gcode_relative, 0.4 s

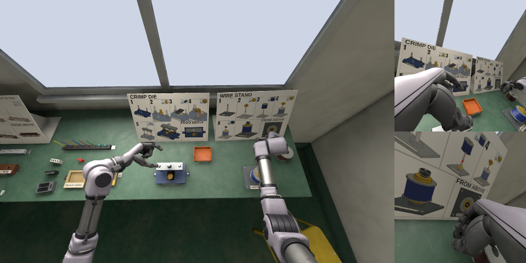R 577 -388 61, 0 0 -100, 83 -55 0, 21, tips 15 28 124, 22 63 125, 5 65 125, -11 40 59, -27 38 54. L 441 173 232, -7 -82 -57, -100 9 0, 37, tips 15 -11 125, 24 -81 126, 5 -44 74, -11 -40 66, -27 -38 59. Base. Head 0 62. Camera 224 0 872, 47 0 -88, 0 -100 0

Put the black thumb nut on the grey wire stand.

T1 G91 G1 X-33.2 Y13.4 Z29.8 A0.1 B0.0 C25.3 S6.6
T1 M100 (ring) 0.0 0.8 -1.4
T1 M100 (little) -0.1 0.9 -1.5
T2 G91 G1 X0.0 Y0.0 Z0.0 A0.0 B0.0 C0.0 S36.4
